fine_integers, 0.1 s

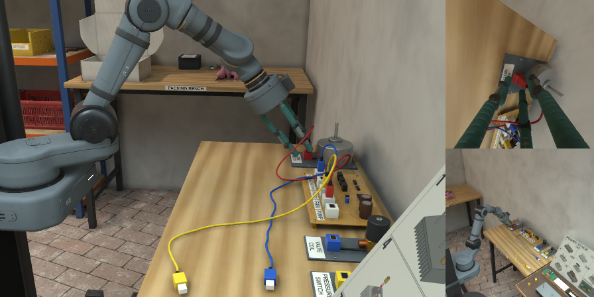R 692 218 38, 60 1 -80, 41 85 32, 39. Base. Camera 567 -848 406, -7 94 -34, 100 8 1
69247,21793,3790,6751,24235,2335,3920,0,0,0

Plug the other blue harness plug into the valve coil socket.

68342,21820,4990,6626,24341,2232,3915,0,5,2
